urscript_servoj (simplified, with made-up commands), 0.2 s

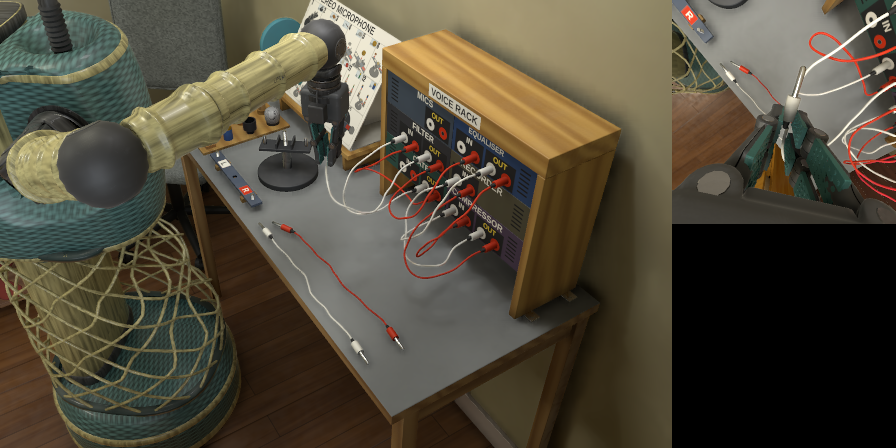R joints 128 41 71 113 -62 -85 -11, 631 -110 1073, 2 0 -100, 98 -21 1, 13. Torso joints 529. Camera 834 -1209 1827, -13 75 -65, 99 15 -3
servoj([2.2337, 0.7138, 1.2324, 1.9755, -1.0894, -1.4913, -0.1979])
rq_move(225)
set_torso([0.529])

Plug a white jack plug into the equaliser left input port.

servoj([2.2427, 0.6915, 1.1848, 1.8404, -1.0786, -1.5159, -0.0431])
rq_move(254)
